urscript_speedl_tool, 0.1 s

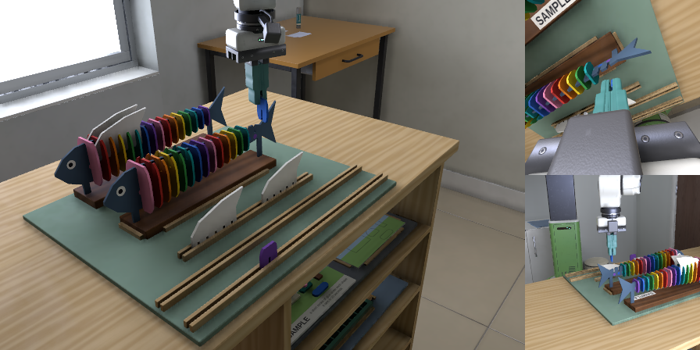R -15 302 865, 1 100 0, 87 0 49, 3. Camera 1259, -1 48 88, 100 2 0

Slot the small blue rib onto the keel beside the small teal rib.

speedl(in_tool([0.051, -0.060, 0.009, 0.03, 0.01, -0.68]), a=5)
rq_move(255)
